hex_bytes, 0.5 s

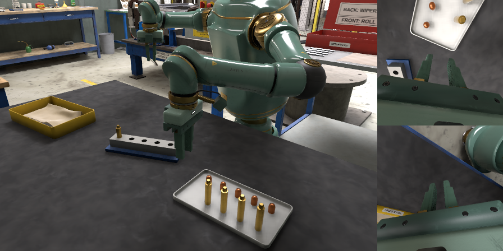R -171 292 1310, -1 100 0, 100 1 -2, 16. L -12 364 612, 0 100 0, -46 0 -89, 32. Base. Camera 486, 0 44 90, 100 0 0

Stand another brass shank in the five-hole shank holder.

800800800800800800DA4B9592C9637EA80681FB5C800800800
